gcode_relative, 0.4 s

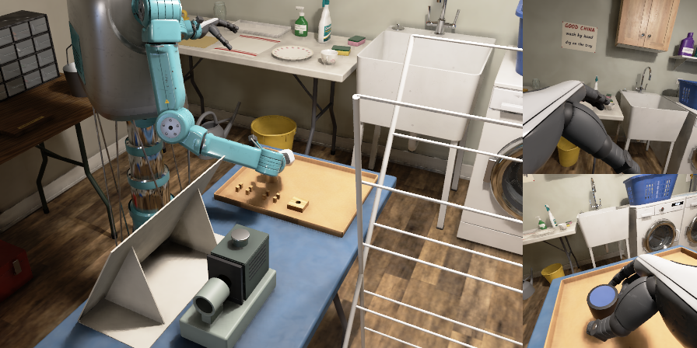R 328 -327 72, -5 77 -64, 100 6 0, 43, tips 15 6 124, 15 86 125, 6 43 74. L 410 167 331, 77 -34 -54, -55 -78 -30, 96, tips 15 12 123, 21 -106 124, 4 -106 125. Base. Camera -325 -1602 909, 37 77 -52, 90 -44 0

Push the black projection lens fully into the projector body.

T1 G91 G1 X0.7 Y0.0 Z-0.8 A0.0 B0.0 C0.0 S36.0
T1 M100 (thumb) 0.0 5.0 0.0
T1 M100 (index) 0.0 -5.2 0.0
